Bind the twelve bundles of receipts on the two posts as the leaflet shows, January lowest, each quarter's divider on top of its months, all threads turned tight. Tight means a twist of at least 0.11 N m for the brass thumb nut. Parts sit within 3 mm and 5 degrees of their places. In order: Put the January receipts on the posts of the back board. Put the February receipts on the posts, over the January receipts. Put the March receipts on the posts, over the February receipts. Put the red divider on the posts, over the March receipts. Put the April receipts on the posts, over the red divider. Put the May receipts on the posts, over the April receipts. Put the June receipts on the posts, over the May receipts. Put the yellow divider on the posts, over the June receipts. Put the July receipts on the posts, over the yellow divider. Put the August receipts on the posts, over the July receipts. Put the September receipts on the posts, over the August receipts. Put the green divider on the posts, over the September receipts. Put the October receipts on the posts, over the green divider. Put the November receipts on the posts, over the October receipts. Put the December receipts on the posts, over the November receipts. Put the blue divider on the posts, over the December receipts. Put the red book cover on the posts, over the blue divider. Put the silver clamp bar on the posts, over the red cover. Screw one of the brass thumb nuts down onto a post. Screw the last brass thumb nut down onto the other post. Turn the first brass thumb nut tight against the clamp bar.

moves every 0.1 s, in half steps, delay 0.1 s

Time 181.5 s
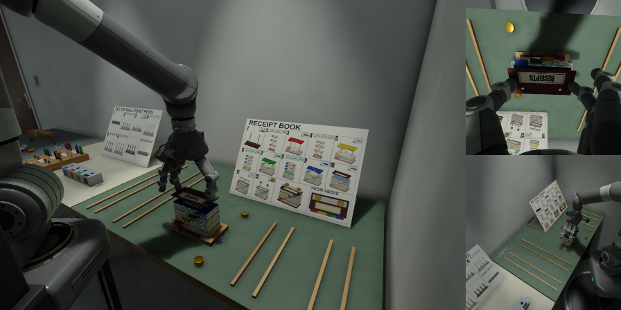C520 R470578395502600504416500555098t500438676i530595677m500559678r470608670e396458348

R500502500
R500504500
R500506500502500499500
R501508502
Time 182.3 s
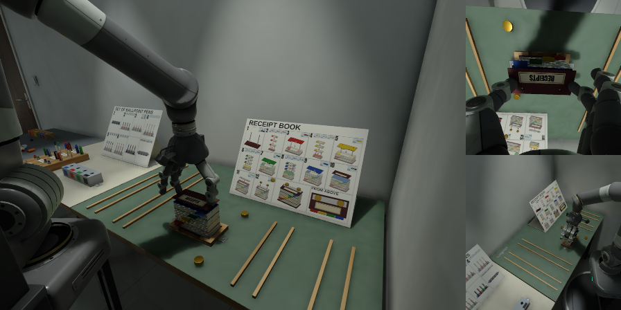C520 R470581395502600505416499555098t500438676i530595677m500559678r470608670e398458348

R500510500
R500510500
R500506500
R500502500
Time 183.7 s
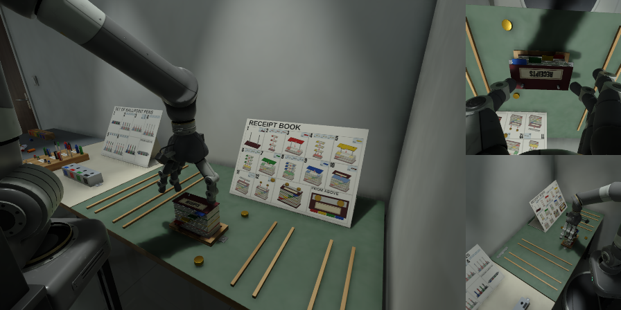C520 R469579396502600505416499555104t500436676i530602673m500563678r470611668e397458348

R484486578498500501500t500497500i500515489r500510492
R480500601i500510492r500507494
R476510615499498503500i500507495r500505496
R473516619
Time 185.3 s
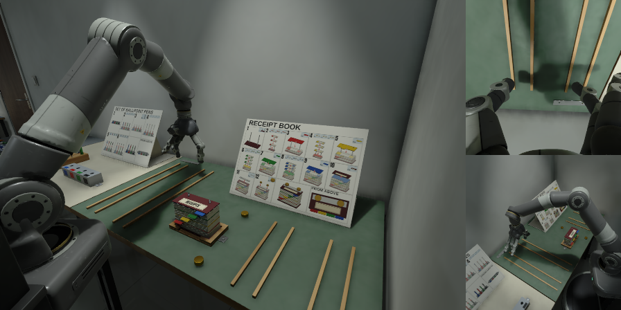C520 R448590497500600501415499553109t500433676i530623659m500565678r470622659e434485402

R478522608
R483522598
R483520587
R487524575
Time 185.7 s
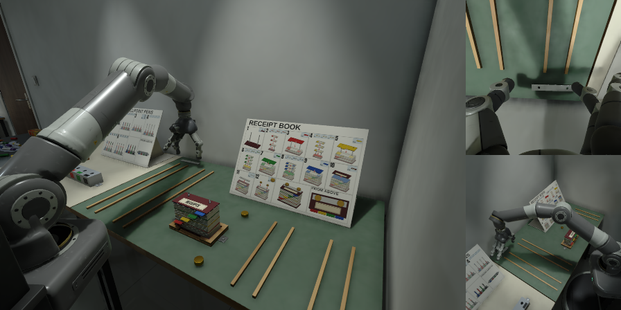C520 R443594520498600500415498552109t500433676i530623659m500565678r470622659e430505422

R490524555
R497520531502498499500
R500510513
R501504504
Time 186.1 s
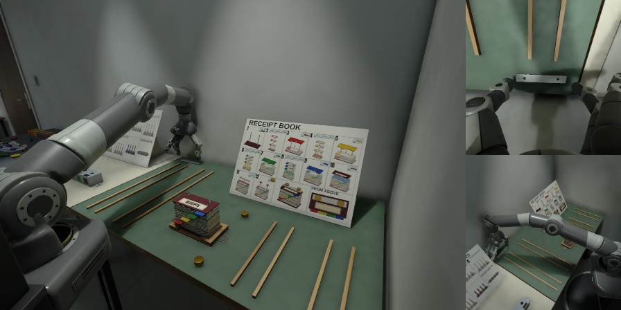C520 R441599530498600500414498551109t500433676i530623659m500565678r470622659e425522433

hold
hold
hold
hold
R503498501
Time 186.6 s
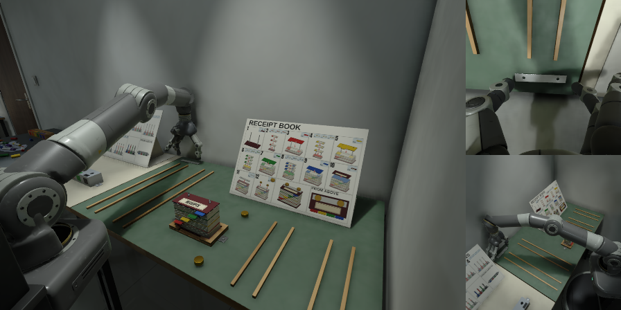C520 R441600531499600501414498551109t500433676i530623659m500565678r470622659e425522433

hold
hold
hold
R501508497t500501500i500502498m500498500r500502498
R502516495t500505500i500500499m500491500r500500499
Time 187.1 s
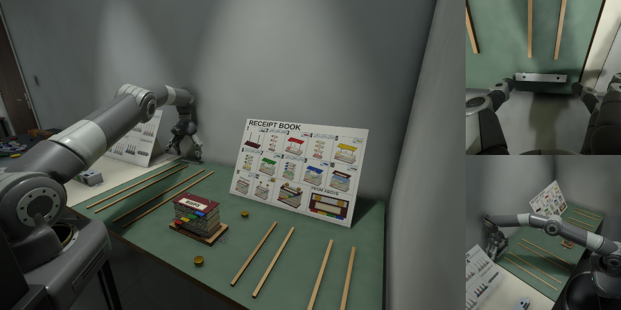C520 R441599531499600501414498551109t500433676i530623659m500565678r470622659e425523433

R503524497t500502500i500502498m500497500r500502498
R504528499t500507500i500501499m500491500r500501499
R502526499t500500499i500505496m500503500r500505496
R500516500
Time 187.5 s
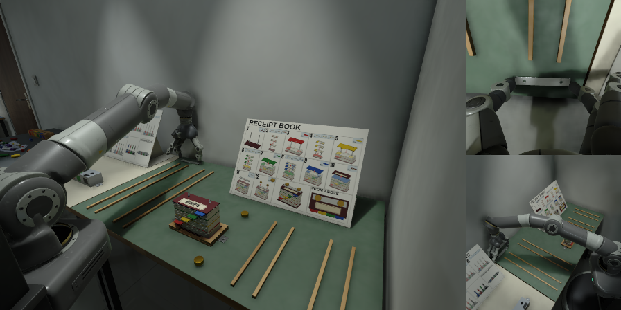C520 R442604530499600501414498551100t500436676i530620661m500560678r470620662e426523433

R497508499t500498500
Ri500502498r500504496
Rr500503497
Rt500506500m500496500r500502498
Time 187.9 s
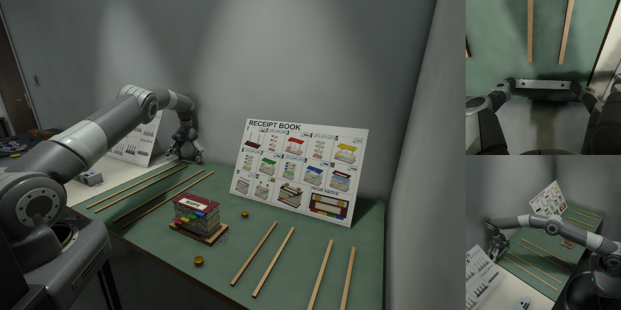C520 R442606530499600501414498551104t500435676i530624657m500562678r470622659e427523433

Rt500513500m500488500
hold
Rm500490500
Rm500501500
Rt500497500i500499501m500495500r500502498
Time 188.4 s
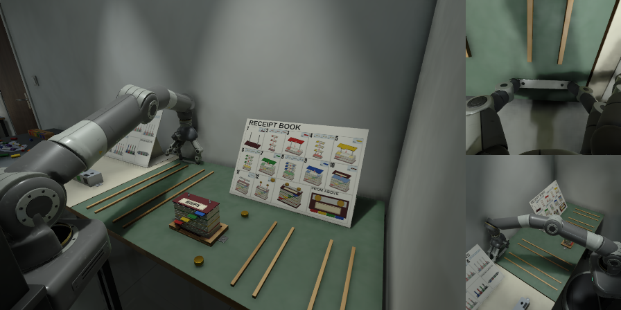C520 R442606530499600501414499551089t500444676i530625657m500556678r470622660e427523433

Rt500501500i500494505m500487499r500498501
Rt500505500i500493506m500480499r500494505
Rt500507500i500492506r500493506
Rt500513500i500492506m500479498r500494504
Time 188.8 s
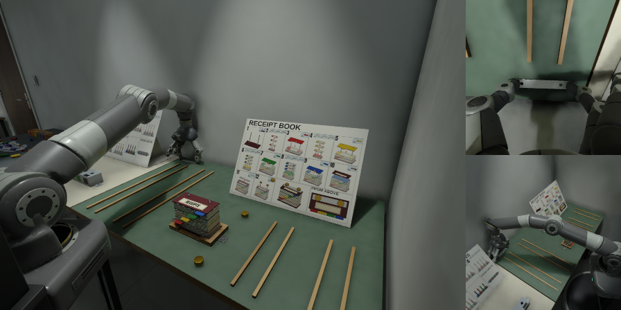C520 R442606530499600501414499551088t500443676i530620661m500554678r470617664e426523433

Ri500492506r500495503
Ri500492505r500496503
Ri500492505r500492505
Ri500492505r500493504
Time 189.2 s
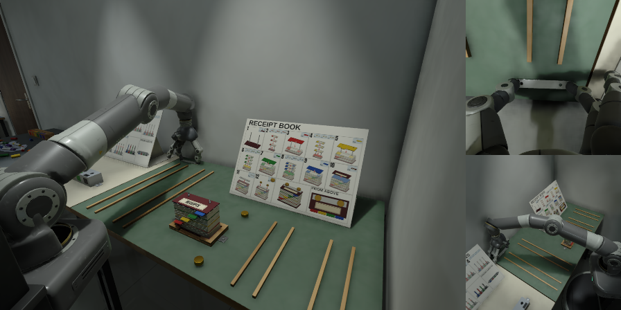C520 R442606530499600501414498551088t500443676i530611668m500554678r470610669e427523433

Ri500492505r500497502
Ri500492505r500497501
hold
R502502499
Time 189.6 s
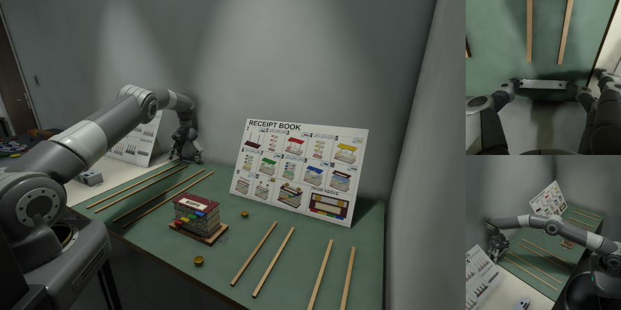C520 R442606530499600501414499551088t500443676i530601674m500554678r470604672e427523433

R503492497r500496502
R504478492r500495502
R506460475500502500500
R511454453r500496502
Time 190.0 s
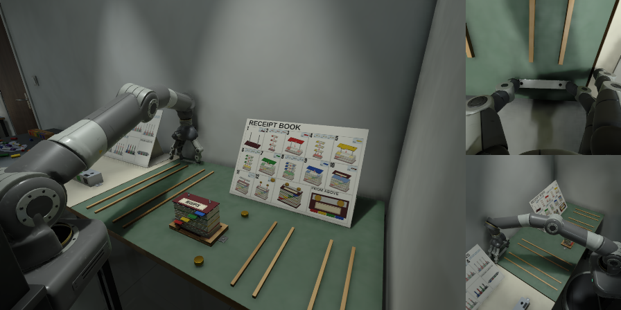C520 R442604529499600501414498551088t500443676i530598675m500554678r470599675e427521432

R517458432e532412441
R520468420
R521472407
R524474391
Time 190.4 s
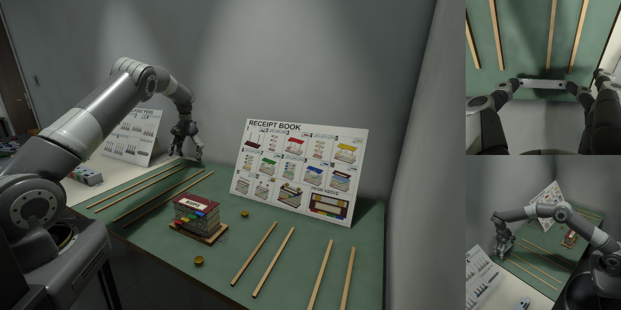C520 R445596515499600501415499552089t500441676i530598675m500554678r470595676e433502420

R527474381498502501500
R528474379
R526476380
R528476379
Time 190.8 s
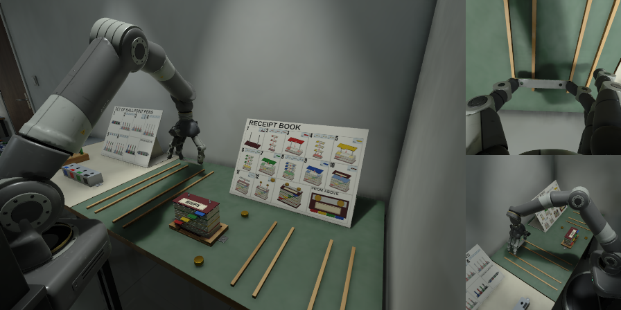C520 R451590490499600502415498553090t500441676i530598675m500554678r470595676e435483399

R529476381
R529476381498502501500
R529476381
R529476381
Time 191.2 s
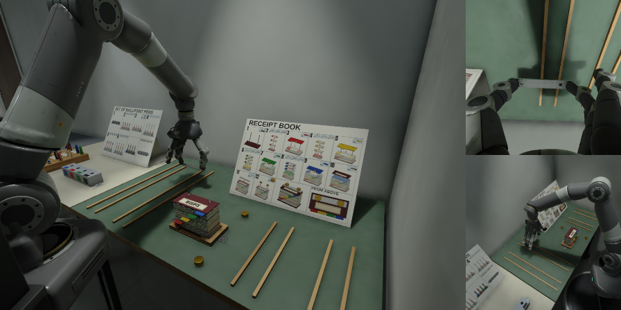C520 R457585463499600502415498553090t500441676i530598675m500554678r470595676e430469379

R529476381
R529476381
R528478379498502501500
R528480379
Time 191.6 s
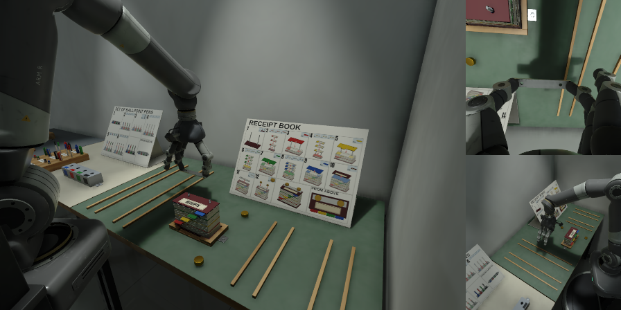C520 R463580436500600502415498553090t500441676i530598675m500554678r470595676e418461362

R527482383
R528486390
R523492406496502501500
R518500427
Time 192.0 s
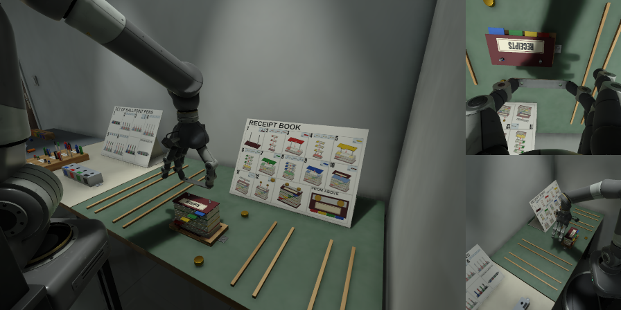C520 R469576410500600502416498554090t500441676i530598675m500554678r470595676e404458352

R513506455
R508506480
R504506494
hold
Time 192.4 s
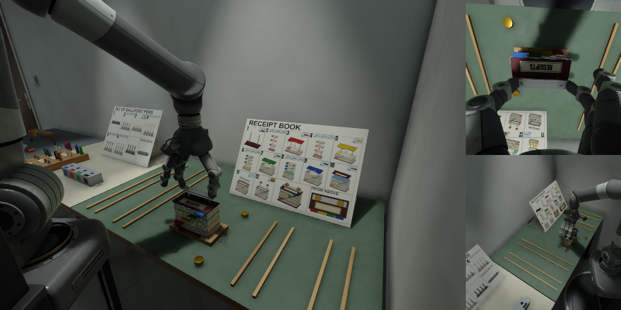C520 R471577398499600501416498555090t500441676i530598675m500554678r470595676e401458350

hold
R500498500
hold
R499500498501500497500
R499504498505498496500
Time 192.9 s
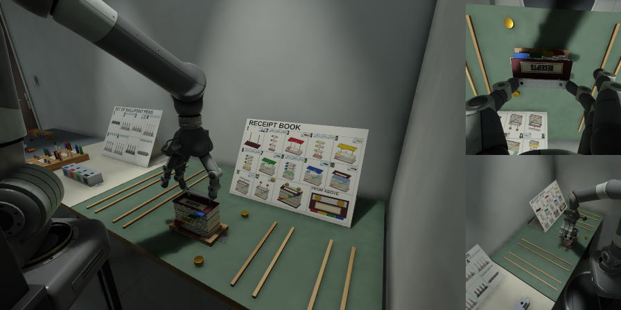C520 R472578398499600501416499555090t500441676i530598675m500554678r470595676e402458350

R499506498505498496500
R499508498
R500510500
R500510500
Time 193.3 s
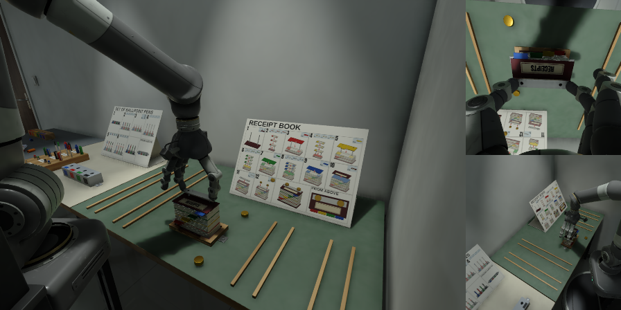C520 R472579398501600503416499554090t500441676i530598675m500554678r470595676e400458350

R500510500
R500510500
R500508500
hold
